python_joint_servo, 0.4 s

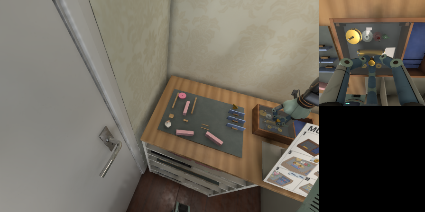R joints 18 46 73 5 54 100, 574 -183 76, 1 3 -100, -51 -86 -3, 12, tips 0 -14 146, 12 7 146, -13 8 147. Torso joints 279. Base. Camera 39 235 699, 54 20 -82, 36 -93 0
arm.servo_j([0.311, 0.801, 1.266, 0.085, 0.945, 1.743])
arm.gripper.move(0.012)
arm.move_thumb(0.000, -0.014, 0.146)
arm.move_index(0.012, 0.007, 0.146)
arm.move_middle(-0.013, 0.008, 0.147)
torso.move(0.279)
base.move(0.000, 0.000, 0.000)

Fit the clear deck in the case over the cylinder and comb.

arm.servo_j([0.313, 0.796, 1.281, 0.086, 0.934, 1.748])
arm.gripper.move(0.000)
arm.move_thumb(0.000, -0.005, 0.142)
arm.move_index(0.001, 0.000, 0.139)
arm.move_middle(-0.001, -0.001, 0.140)
